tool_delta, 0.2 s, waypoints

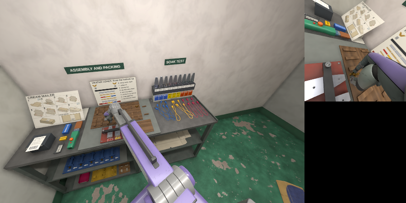R -371 716 623, 0 100 0, -84 0 55, 0, tips 15 38 121, 15 64 122, 7 33 71, -8 29 64, -17 31 57. Base. Camera 1618, 0 62 78, 100 0 0

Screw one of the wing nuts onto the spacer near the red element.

R553497495500500490501t501509496i501490498m500500500r499500499l501500500 B500500500
